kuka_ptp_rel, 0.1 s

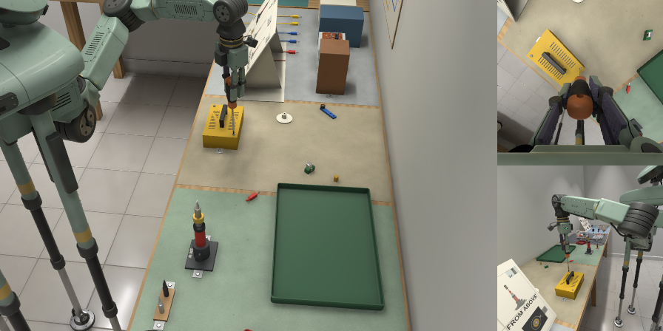R joints -25 116 73 100 61 101 -72, 610 -240 215, 0 0 -100, -18 -98 0, 31. Torso joints 612. Base. Camera -290 -1069 1038, 56 48 -67, 65 -76 0

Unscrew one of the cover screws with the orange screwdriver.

PTP_REL {A1 0.10, A2 0.04, A3 0.29, A4 -0.10, A5 -0.26, A6 0.07, A7 -12.56}
GRIP(0.0)
SET_torso({t1 1.3})
